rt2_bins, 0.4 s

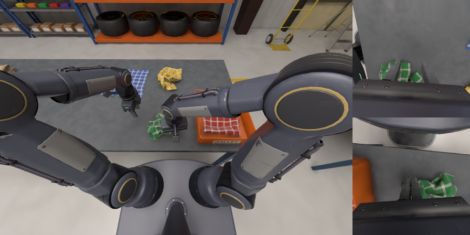R 289 9 901, 0 0 -100, -17 98 0, 3. L 405 216 932, 0 0 -100, 100 0 0, 46. Base. Head 0 58. Camera 41 1 1452, 53 0 -85, 0 -100 0

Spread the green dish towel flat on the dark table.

0 128 103 148 129 128 128 255 131 117 113 128 128 128 147 128 128 128 128 128
